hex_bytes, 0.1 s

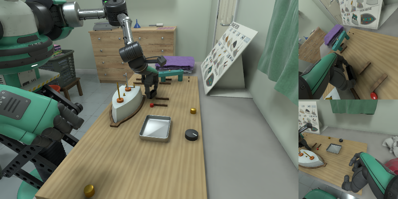R -193 208 291, -4 80 59, 96 19 -20, 19, tips 17 23 106, 17 71 107, 7 44 74, -10 40 66, -21 39 60. L -2 325 661, 1 100 2, -45 2 -89, 31, tips 15 -14 124, 15 -77 125, 6 -44 73, -10 -40 65, -21 -39 59. Base. Camera 364, -2 48 88, 100 4 0

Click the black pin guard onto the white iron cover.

800800800800800800CC3800800800800800800800800800800800800800800800800800800800800800D858057DF7EF8058247EF8007FF7F3800800800800800800800800800
